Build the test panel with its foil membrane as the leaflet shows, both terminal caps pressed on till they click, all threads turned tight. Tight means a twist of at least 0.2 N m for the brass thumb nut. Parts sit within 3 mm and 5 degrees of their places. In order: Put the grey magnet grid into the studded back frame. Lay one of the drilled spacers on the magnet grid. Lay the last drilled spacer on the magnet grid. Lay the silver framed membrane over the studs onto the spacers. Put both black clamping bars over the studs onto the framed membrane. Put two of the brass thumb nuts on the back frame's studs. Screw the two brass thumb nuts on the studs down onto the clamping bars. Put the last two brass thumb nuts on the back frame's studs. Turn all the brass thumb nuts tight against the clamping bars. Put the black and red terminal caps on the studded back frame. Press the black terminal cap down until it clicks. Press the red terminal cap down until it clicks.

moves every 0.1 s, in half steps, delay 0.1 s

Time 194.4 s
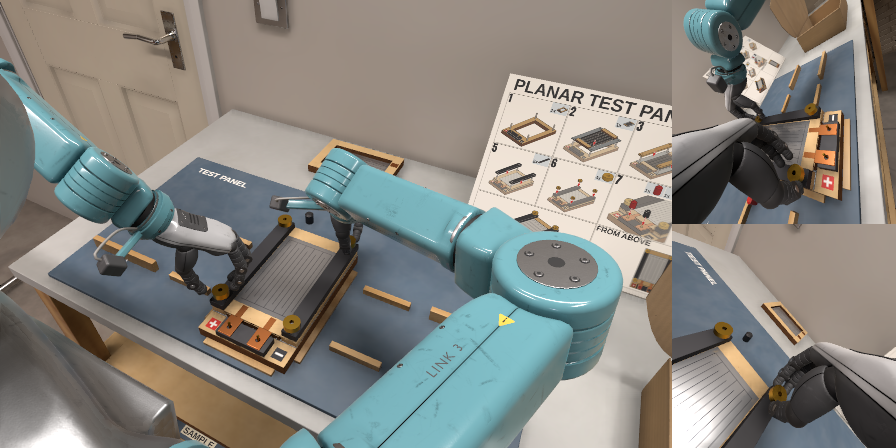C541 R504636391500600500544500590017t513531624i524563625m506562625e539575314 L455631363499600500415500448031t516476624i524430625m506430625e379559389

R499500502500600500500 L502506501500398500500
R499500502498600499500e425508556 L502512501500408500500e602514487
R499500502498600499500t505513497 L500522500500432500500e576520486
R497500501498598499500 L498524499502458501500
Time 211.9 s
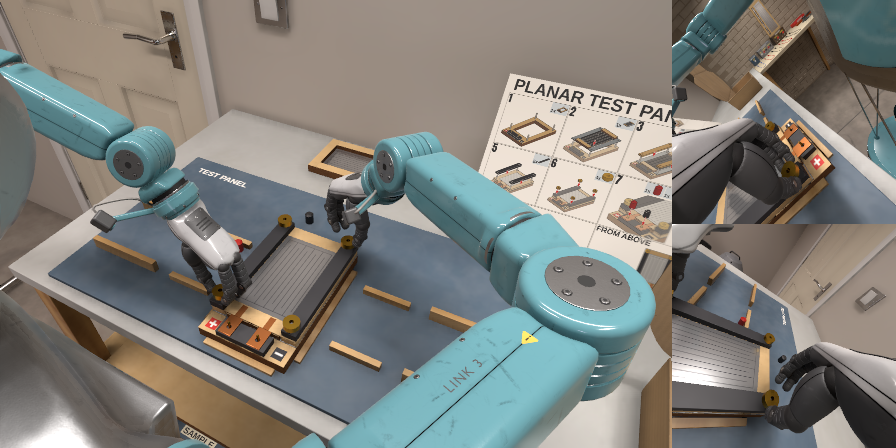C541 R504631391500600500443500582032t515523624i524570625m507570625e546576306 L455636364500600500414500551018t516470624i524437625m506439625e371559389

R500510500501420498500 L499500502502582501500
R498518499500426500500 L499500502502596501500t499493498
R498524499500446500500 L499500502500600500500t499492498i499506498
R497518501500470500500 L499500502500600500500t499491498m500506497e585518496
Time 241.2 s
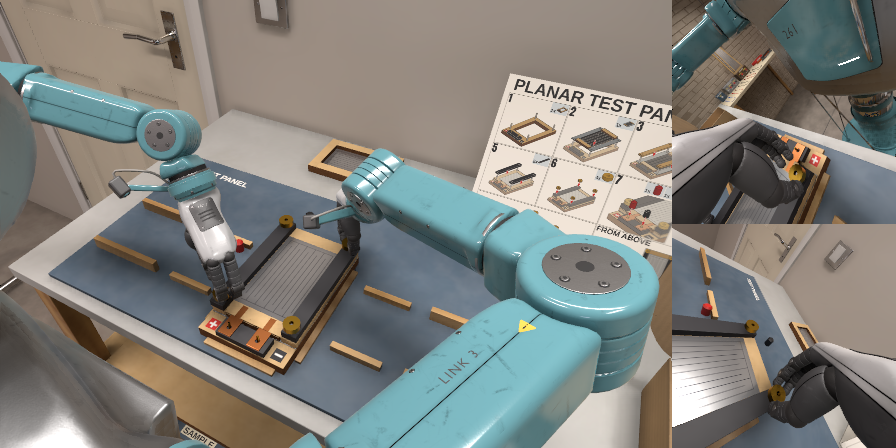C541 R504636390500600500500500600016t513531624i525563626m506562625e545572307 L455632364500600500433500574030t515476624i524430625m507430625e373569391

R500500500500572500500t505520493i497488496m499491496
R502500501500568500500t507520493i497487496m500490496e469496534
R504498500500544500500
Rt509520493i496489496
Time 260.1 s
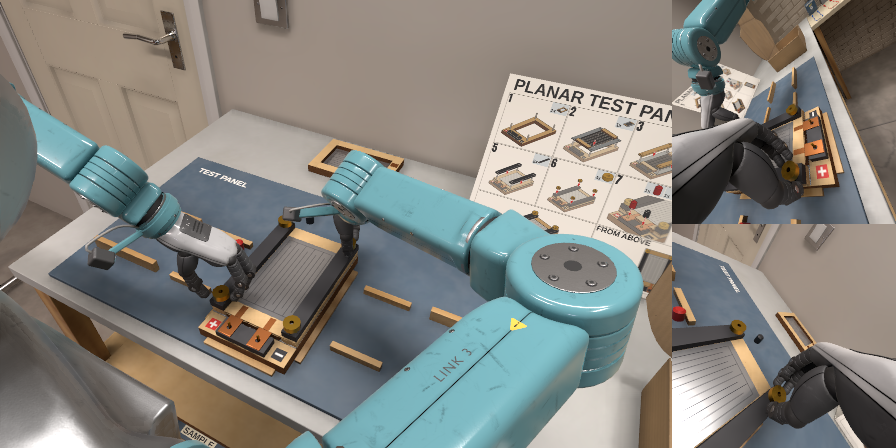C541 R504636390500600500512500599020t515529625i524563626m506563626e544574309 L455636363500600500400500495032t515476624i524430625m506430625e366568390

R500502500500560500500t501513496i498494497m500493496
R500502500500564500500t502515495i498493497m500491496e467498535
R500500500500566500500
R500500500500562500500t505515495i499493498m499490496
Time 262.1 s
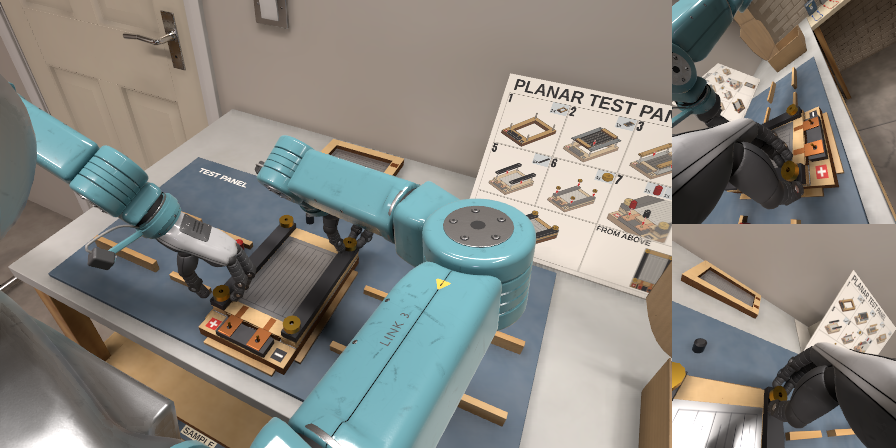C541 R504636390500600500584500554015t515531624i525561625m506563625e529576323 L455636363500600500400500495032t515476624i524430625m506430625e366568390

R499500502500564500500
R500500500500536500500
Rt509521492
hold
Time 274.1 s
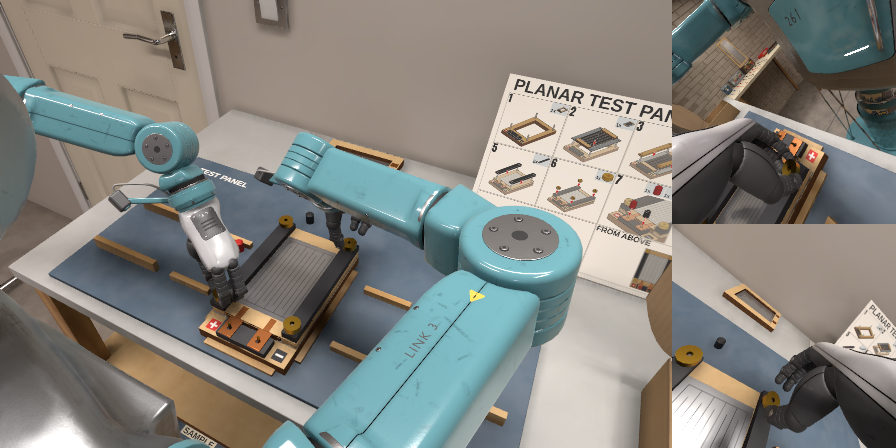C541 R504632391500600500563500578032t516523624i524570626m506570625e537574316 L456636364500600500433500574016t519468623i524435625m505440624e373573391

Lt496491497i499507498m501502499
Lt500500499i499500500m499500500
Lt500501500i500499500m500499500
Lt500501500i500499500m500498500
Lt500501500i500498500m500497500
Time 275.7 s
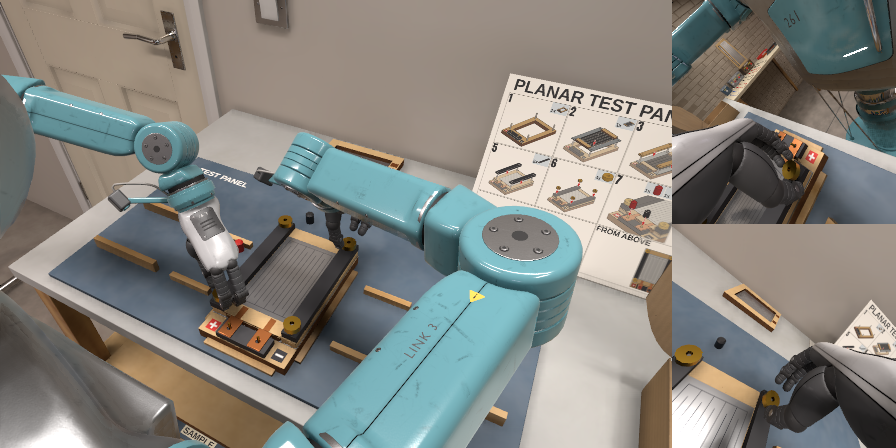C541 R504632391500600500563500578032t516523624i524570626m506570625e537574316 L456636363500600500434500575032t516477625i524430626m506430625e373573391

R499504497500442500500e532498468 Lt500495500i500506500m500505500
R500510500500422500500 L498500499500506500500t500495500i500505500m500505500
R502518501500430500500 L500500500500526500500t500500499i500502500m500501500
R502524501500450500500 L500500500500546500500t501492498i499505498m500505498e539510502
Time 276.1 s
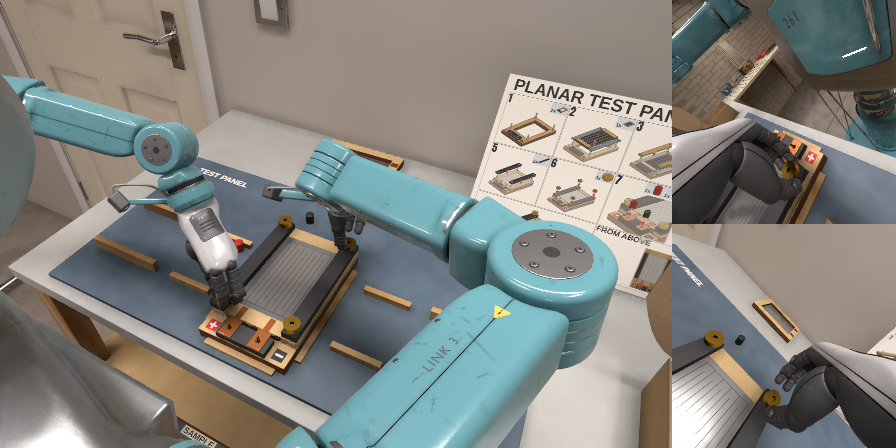C541 R504633390501600500524500597032t516523624i524570626m506570625e544575309 L455636363500600500436500577020t515471625i524436626m506437626e374574391

R502518501500474500500 L500500500500560500500t501483495i498509497m500508497
L499500502500564500500t502477492i498512495m500510495
L500500500500564500500t501482494i499512496m500508497
L500500500502560501500t499481493m500508496e557502495
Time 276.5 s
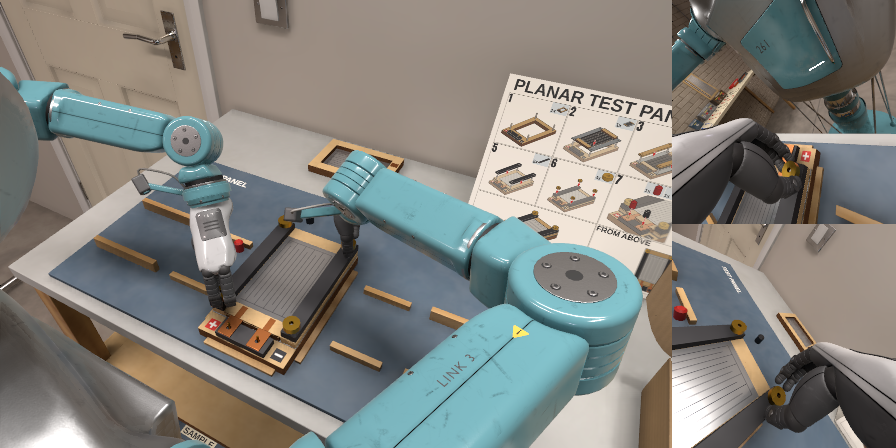C541 R504636391501600500507500600032t516523624i523570626m506570625e545576308 L456636363500600500468500595016t517469624i523436626m506439625e382577391

L498498499502540501500t497481493i498513495
Li497513496
L496498500500504500500t495481493
hold
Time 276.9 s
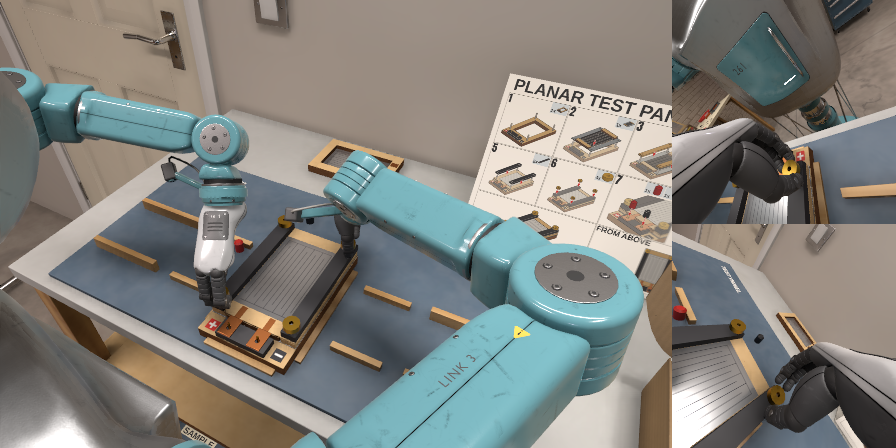C541 R504636391500600500508500600032t516523624i523570626m506570625e545576307 L456636363500600500496500600015t520468624i524437625m506441624e389577390

hold
R496500498t500505500i500494500m500495500 L496498500499498502500t497490497i499507498m500503499
Rt500510500 L496496500500492500500t500499500i501500500m500501500
R496500498t500505500i500493500m500495500 L496486500500470500500t500501500i500499500m500499500
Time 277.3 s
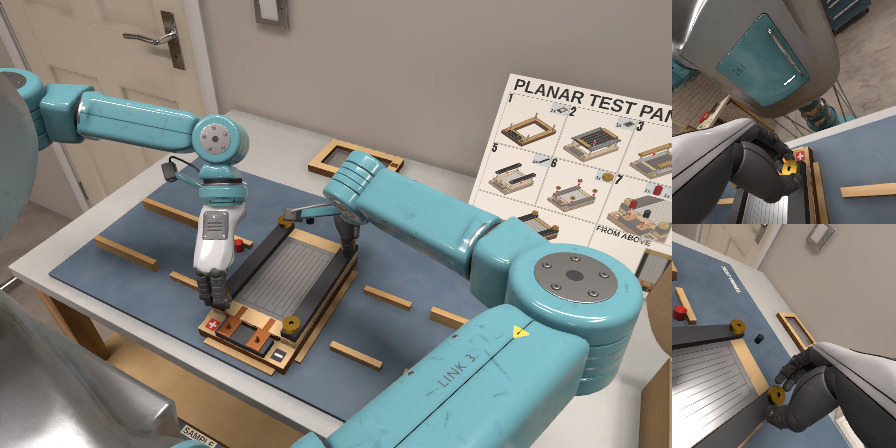C541 R504636390500600500508500600027t515526624i524567626m506568625e545576308 L456636363500600500496500600016t520469624i524436626m506440624e389577391

R498500499500506500500t500504500i500494500m500495500 L496476500502444501500t500501500i500498500m500498500
R498500499500526500500t500500499i500498500m500498500 L497476501502418501500t500501500i499498500m500498499e429470503
R498500499500546500500t501508498i500496498m500498499 L498484499500408500500t500503500i500497500m500498499e419464499
R498502499500560500500t501516495i499493497m500494497 L498492499499438497500t498505500i500495500m500493500
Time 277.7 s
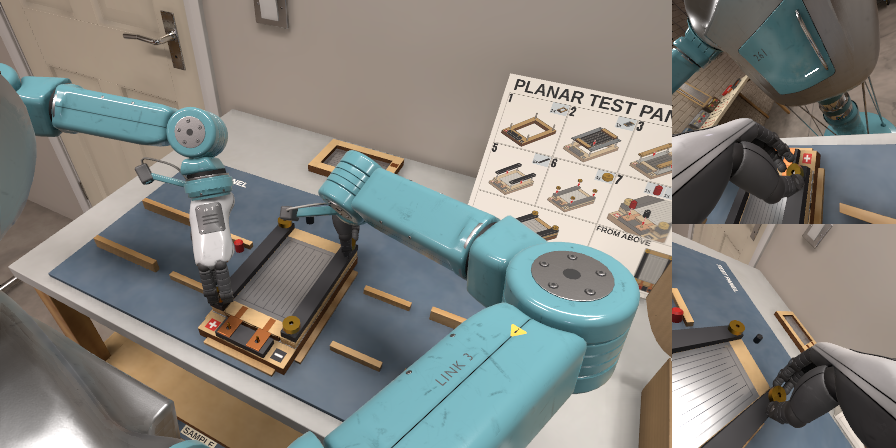C541 R504636390500600500515500599020t515529625i524563626m506564626e544576308 L455633363499600501462499592019t520470624i524434626m506438624e380574391

R500500500500564500500t502522493i498489496m500489495e466498537 L500496500499476497500t497505500i500496500m501493501
R500500500500566500500t503521493 L502500501498496499500t496504500
R503500499500562500500t505520493i498489497m499487495
R501500498500540500500t507520493
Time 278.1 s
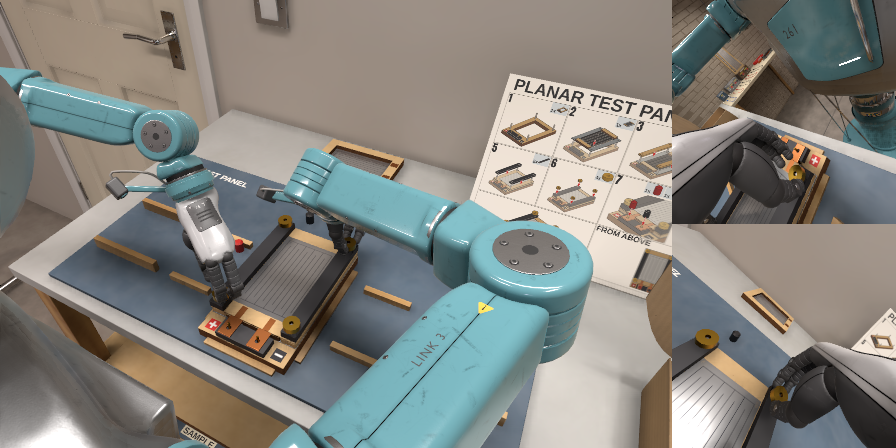C541 R503636390500600500561500579015t510532623i524561625m507565625e536577317 L455632363500600500438500578031t517476624i524429626m506431625e373571391

Rt510520493i498491497 L501500498500500500500m500499500
Rt511520493
hold
Rt512520493m500487494
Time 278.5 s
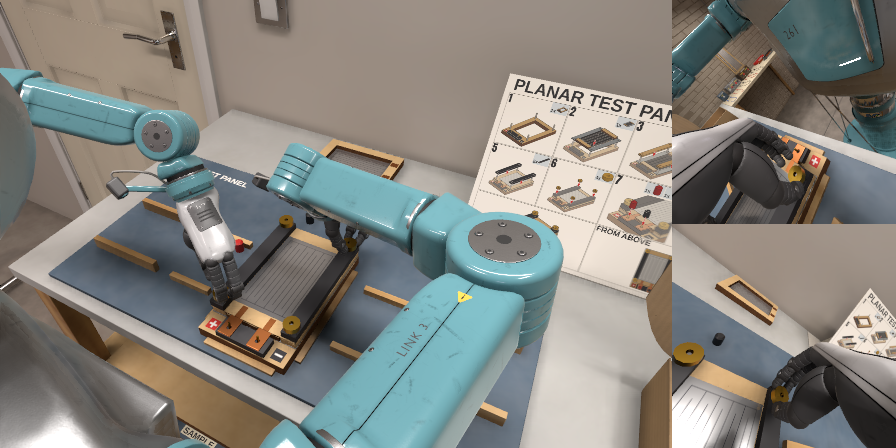C541 R503636390500600500570500572017t508532623i525561625m506566626e535577318 L455632363500600500438500578032t516476624i524429626m506430625e373571391

Rt507510497i498495498m500493497
Rt499500500i500499500m500499500
Rt500499500i500501500m500501500
Rt500499500i500502500m500501500
Rt501498500i500502500m500502500
Rt501497500i499502500m500502500
Rt503493501i500508500m500506500
R500500500t504494501i499508500m500506500
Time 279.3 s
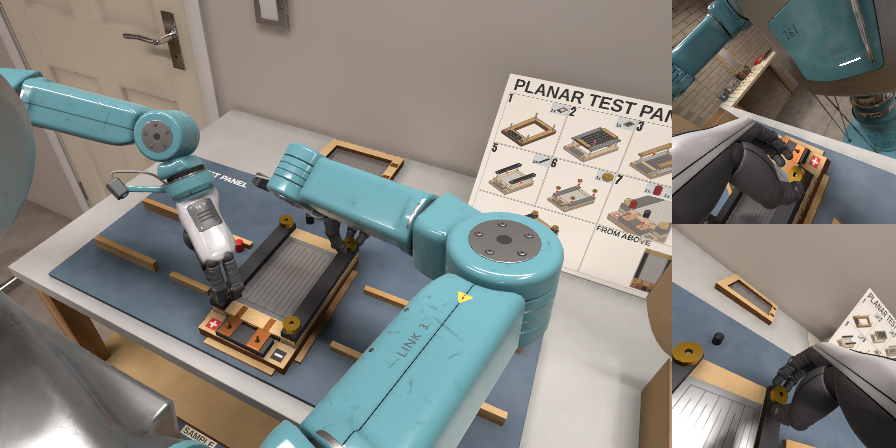C541 R503636390500600500570500572022t509529623i525565626m506568625e535577318 L455632363500600500438500578032t516476624i524429626m506430625e373571391

Rt504496501i499506500
Rt504498501i499501500m500499500
Rm500497500
Rt503499500
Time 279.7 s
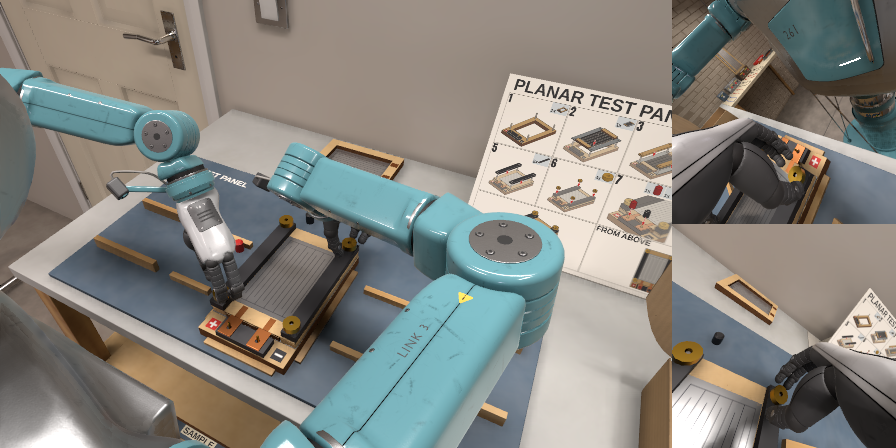C541 R503636390500600500570500572033t513524624i524571626m506573626e535577318 L455632363500600500438500578032t516476624i524429626m506430625e373571391

hold
Rt502499500
Rt500499500
Rt499503500i500497500m500497500 L500500500500494500500
R503500499t499508500i500495500m500495500 L499500502500464500500
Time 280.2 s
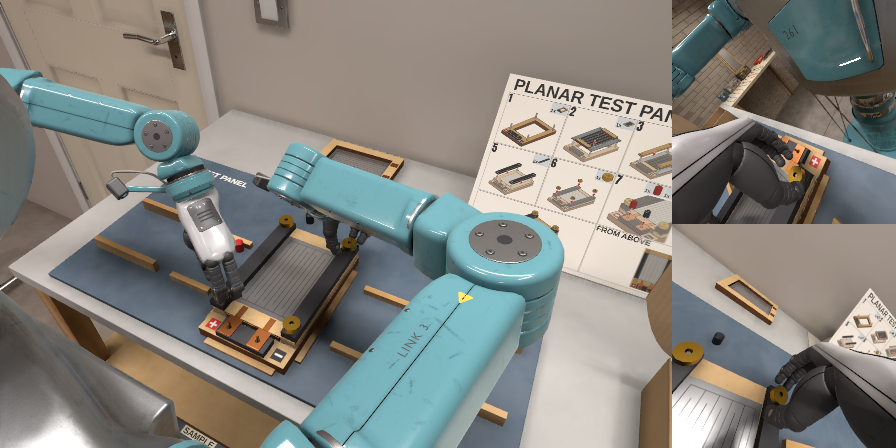C541 R503636390500600500570500572032t516523624i524570625m506570626e535577318 L455632363500600500437500578032t516476624i524429626m506430625e373571391

R506500501500502500500i500494500m500494500 L501500503500434500500
R504500500500504500500i500494500m500499500 L500500500500426500500e474442489
R502500501500504500500t499500500i500494500 L501500498500430500500
R502500501500512500500t500508498i499497499m500496499 L501498498500442500500
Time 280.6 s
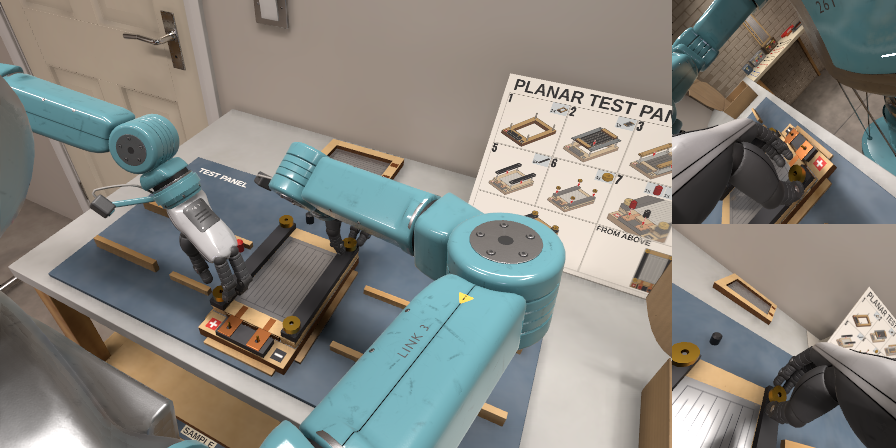C541 R504636390500600500571500571021t515529625i524564626m506565626e535577318 L455632363500600500414500550032t516476624i524429626m506430625e368565390

R500502500500532500500t501516495i498494498m500491497 L501498498498468499500
R500502500500550500500t502522493i498493497m500489496e462502531
R500500500500560500500i499492497 L499500502500498500500e503494499
R500500500499564497500t504522493i499490497m499489496
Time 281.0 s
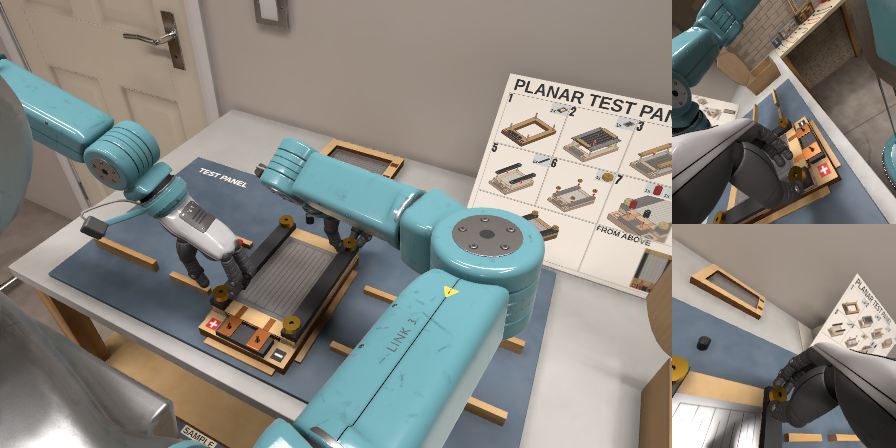C541 R504636390499600500586500550017t513531624i524562625m507564625e528577323 L455632363500600500403500526032t516476624i524429626m506430625e367558388

R501500498498566499500t506523492m499488495
R501500498500556500500
R503500499500532500500t508521492i497491497
hold
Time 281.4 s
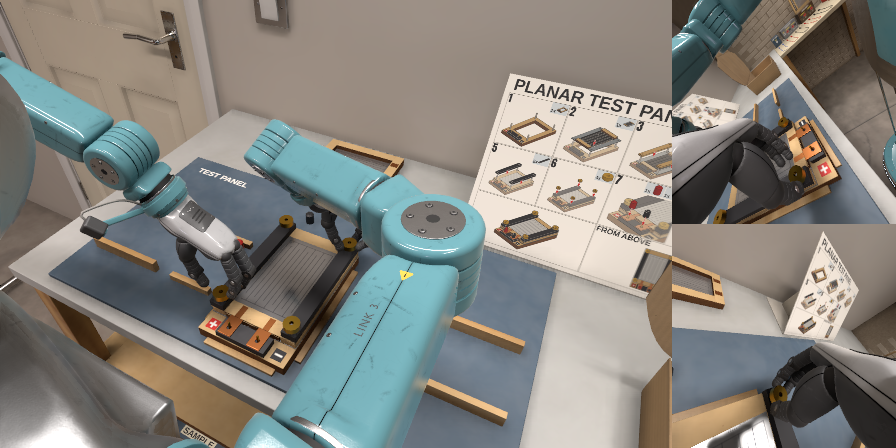C541 R504636390500600500599500514015t510533624i525561625m506564625e521580328 L455632363500600500403500526032t516476624i524429626m506430625e368558388

R502500496t511521492m499488495
hold
R502500496500502500500t512521493
R502500496500520500500e483496508 L500504500500484500500
R502500496498540499500t513521493e464490517 L501508498500464500500
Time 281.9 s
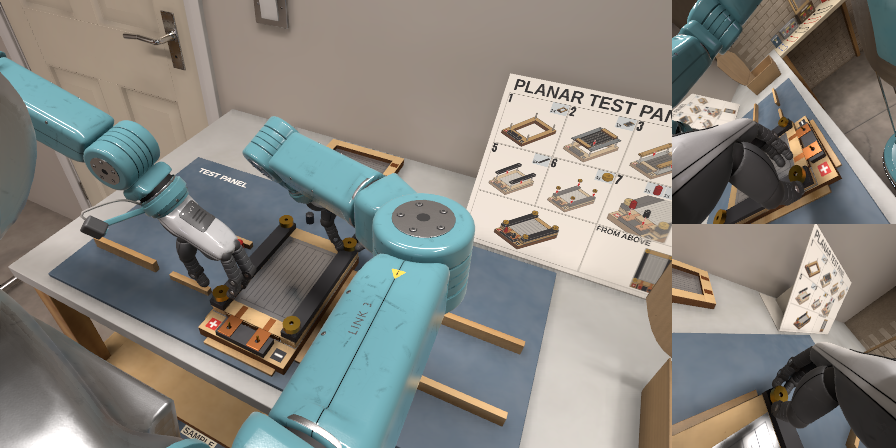C541 R504636391500600500600500508015t510533623i525561625m506564625e518580329 L455632363500600500403500525032t516476624i524429626m506430625e368557388

R502500496498536499500 L499516497500456500500
R501500498500518500500 L501524498500460500500
Rt511521492i497488496m500491496 L502518501500472500500
L502508501
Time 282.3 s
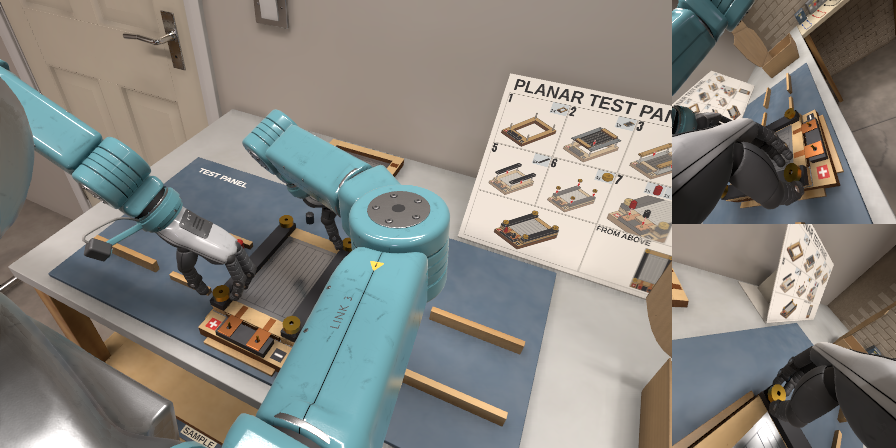C541 R504636390500600500599500488015t513532624i524563625m506562624e514579331 L455635363499600500400499497032t516476624i524429626m506430625e369561389

hold
Rt511522492
hold
Rt507514496i498492498m500494498 Lt499497500i500506499m500504500
R501498503500498500500t501502500i500499500m500499500 L499500502t499491500m500509500
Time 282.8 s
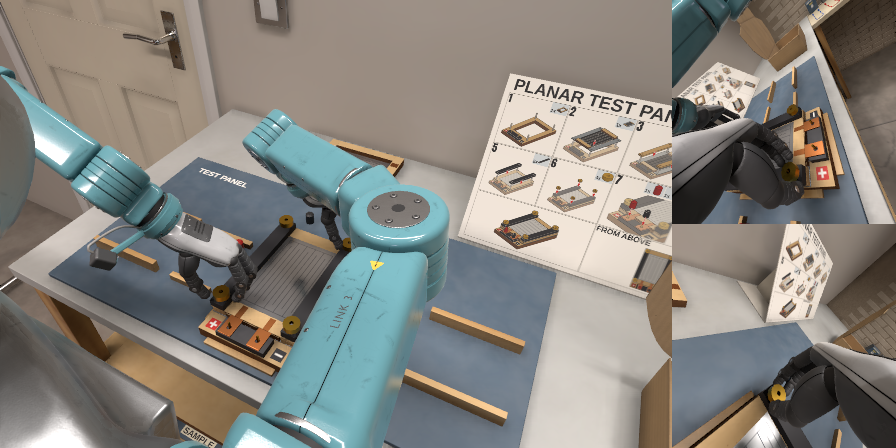C541 R504636390500600499599500488015t513532624i524563625m506562624e514579331 L455636363499600500400499494032t516476624i524429626m506430625e369562389

R501494503500486500500t500499500i500501500m500501500 Li500506500m500507501
R501484503500462500500t500499500i500501500m500501500e533478484 L499500502500502500500t500497500i500504500m500505500
R499476502502436501500t501499499i500502499m500502499e553468473 L500500500500512500500t500502500i500504500m500499500
R500480500500414500500t501498500i500503500m500502500e570468461 L498502499500534500500t500494498i499502499m500504498
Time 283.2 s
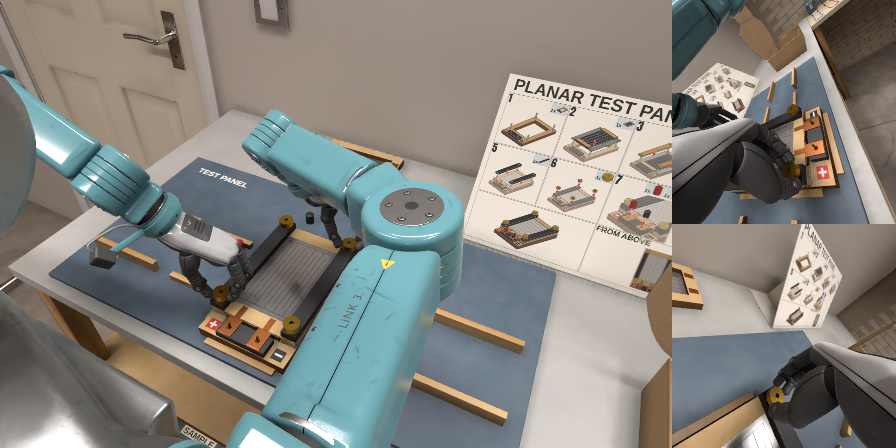C541 R504633390500600500599500514019t513530624i524565625m506563625e520575328 L455636363500600500400500497021t515472624i524436625m507436626e368561389

R501490498500416500500t501494500i500506500m500506500e566478459 L498502499500550500500t501485496i499505498m499508497
R501496498500450500500t501494500 L501502503500556500500t501482494i499508497m499510496e510480498
Rt502496500m500504500 L501500503500556500500t501485496m500508497e502520505
L500500500500560500500t499485496
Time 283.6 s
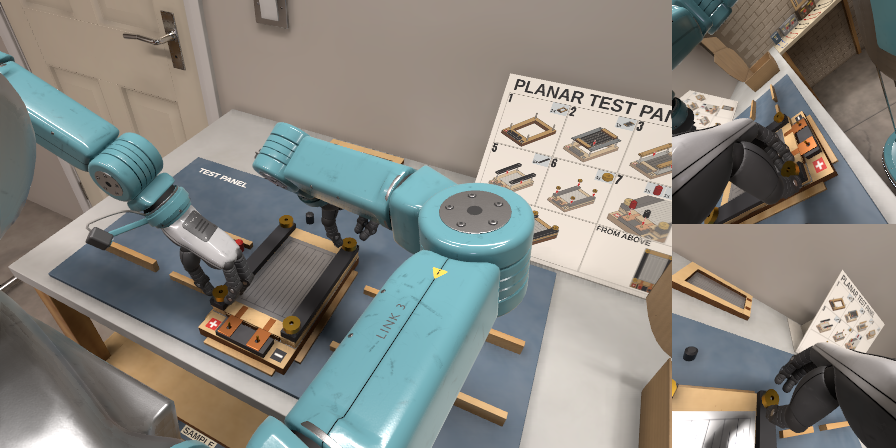C541 R504632390501600500586499551031t514524624i524570625m506569625e529572322 L455636364500600501406499534017t517469624i524436625m506439624e370559389

L498500499498560499500t499486496m500505498
L500498496498542499500t499485495i498511497m500506498
Lt498482494i498512497
Lt498480493i498513496m500507497
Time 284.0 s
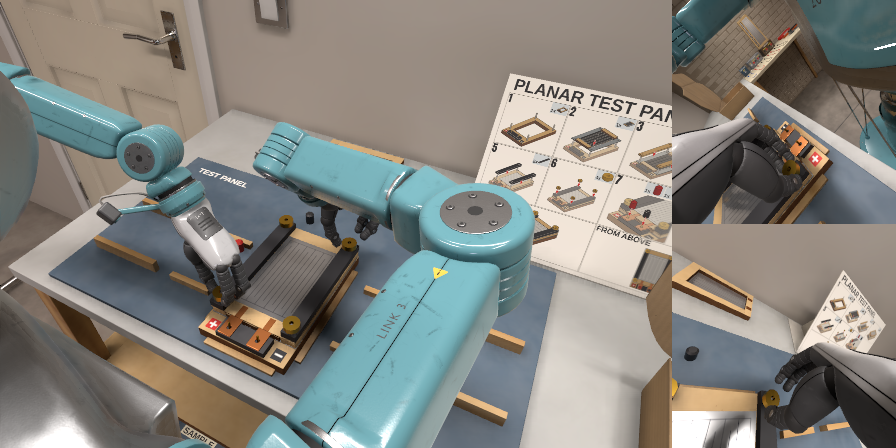C541 R504632390500600500586500550032t515524624i524570625m506570625e529572322 L456636364500600500419500559016t518468624i524436625m506440624e370567390

hold
Lt497480493
R500500500500488500500 L499500497502514501500
R500500500500468500500 L499500497502536501500
R501500498500464500500 L499500497500540500500
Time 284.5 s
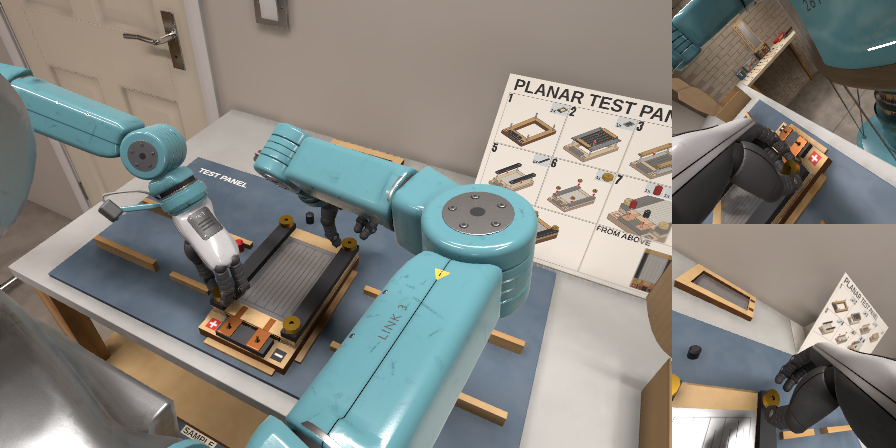C541 R504632390500600500581500559032t515524624i524570625m506570625e531572321 L456636364500600500426500567015t519468624i525436625m505441624e372569391

L497498497500524500500
R498498499500494500500 L497498497500510500500t494480493m501505498
hold
hold
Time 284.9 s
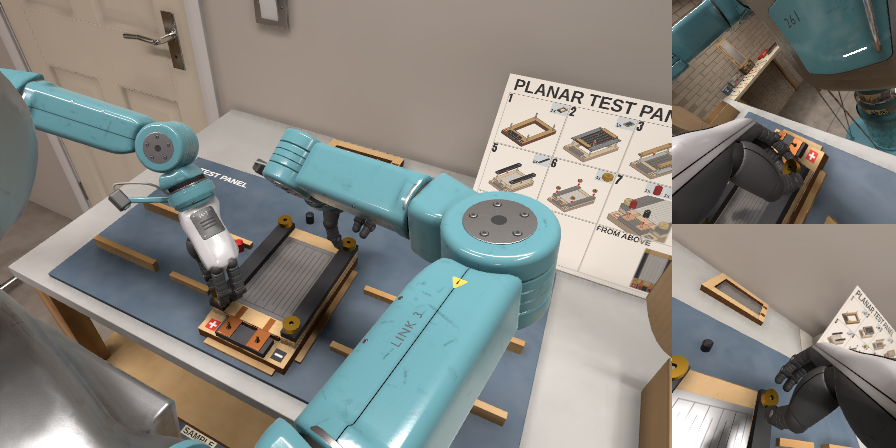C541 R504632390500600500575500566032t515524624i524570625m506570625e533572319 L456636364500600500434500575015t520468624i524436625m506441624e373571391

R500500500 Lt492481493
R500500500500494500500 Lt495485495i498510497m500504498
R500500500500468500500 Lt498495498i499503499m500501499
R500500500500440500500e540496463 Lt500501500i500499500m500499500
R503504499499418502500 Lt500501500i500499500m500499500
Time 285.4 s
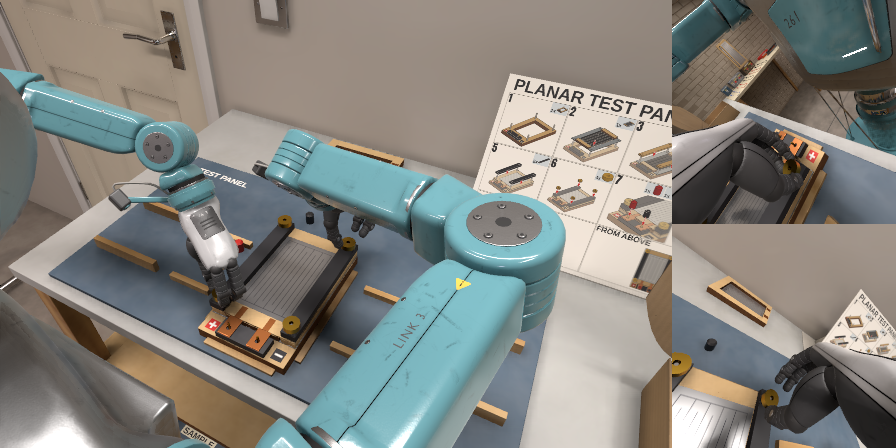C541 R504632390500600500565500576032t515524624i524570625m506570625e537572316 L456636364500600500434500575016t520468624i524434625m505441624e373571391

R501508498499412502500 Lt499502500i500499500m500498500
R501518498500428500500e535510461 L497492497t499502500i500498500m500497500
R500524500502450501500e519508478 L499482497t499505500i500495500m501492500
R500518500502474501500 L498468499t497508500m501489500
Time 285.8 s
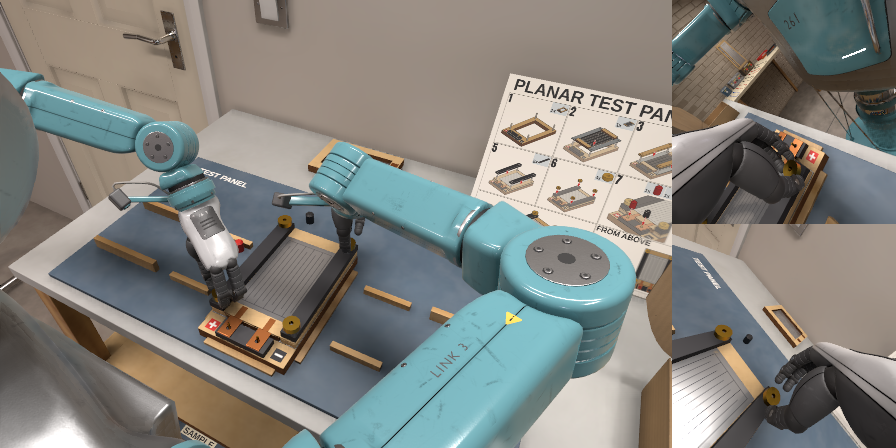C541 R504634390501600500515500599032t515524624i524570625m506570625e544573308 L456635363500600500434500575022t520472624i524432626m505437625e373570391

L499460502t496506500
L500464500t497503500i499499500m500496501
L500476500t498500500m500500501e499480497
L500488500t499500500m500501500e501486498
